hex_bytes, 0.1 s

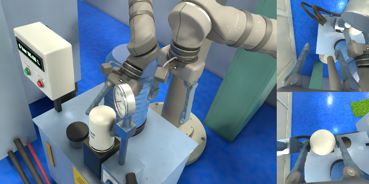R -43 548 474, -41 80 -44, -73 0 68, 95. L 131 433 445, 0 100 0, -71 0 71, 95. Camera 791, 8 66 75, 99 -12 0

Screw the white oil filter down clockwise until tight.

81B7FB7BF8008008003AF8008008008008008003BE
